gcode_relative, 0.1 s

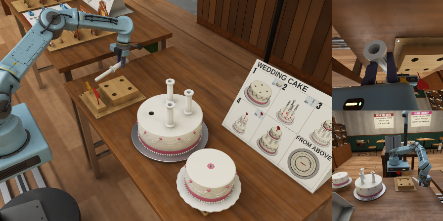R 656 198 74, -19 -3 -98, 21 -98 -1, 21. Camera 114 -970 854, 43 63 -65, 82 -57 -1

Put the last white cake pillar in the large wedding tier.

G91 G1 X-4.8 Y-17.0 Z13.6 A0.2 B-3.9 C0.2 S0.0
